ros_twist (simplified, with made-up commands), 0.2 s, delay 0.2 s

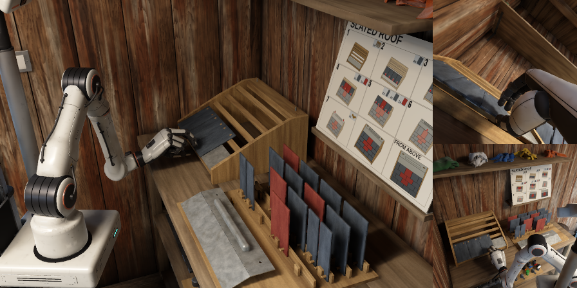R 380 544 75, 84 35 -41, 37 18 91, 19, tips 21 46 177, 33 86 178, 9 86 177, -15 59 83, -31 57 75. Base. Camera 647 -1070 928, -9 88 -46, 100 8 -4

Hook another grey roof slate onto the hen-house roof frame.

twist: {linear: {x: 0.118, y: -0.087, z: 0.142}, angular: {x: -0.11, y: 0.42, z: -0.12}}
gripper: {position: 0.019}
thumb: {thumb_x: 0.005, thumb_y: 0.005, thumb_z: 0.001}
index: {index_x: 0.000, index_y: 0.000, index_z: 0.000}
middle: {middle_x: 0.000, middle_y: 0.000, middle_z: 0.000}
ring: {ring_x: 0.001, ring_y: 0.001, ring_z: 0.008}
little: {little_x: -0.003, little_y: 0.004, little_z: 0.020}
cmd_vel: {linear: {x: 0.000, y: 0.000}, angular: {z: 0.00}}
